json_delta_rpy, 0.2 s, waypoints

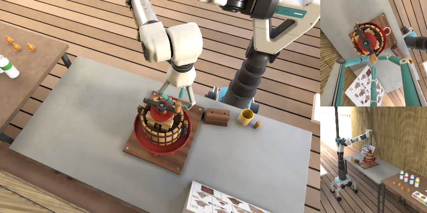R 485 -288 388, 0 0 -100, -46 89 0, 34, tips 0 -23 200, 20 12 199, -20 12 199. Base. Camera 885 -205 1091, -45 -17 -88, -32 95 -2

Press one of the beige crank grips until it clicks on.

{"arm": {"position": {"x": 0.4, "y": 0.1, "z": -16.6}, "thumb": {"thumb_x": 0.0, "thumb_y": 0.6, "thumb_z": 0.0}, "index": {"index_x": 0.1, "index_y": 0.7, "index_z": -0.1}, "middle": {"middle_x": 0.0, "middle_y": 0.2, "middle_z": -0.1}}, "base": {"forward": 0.0, "left": 0.1, "turn_left": 0.0}}
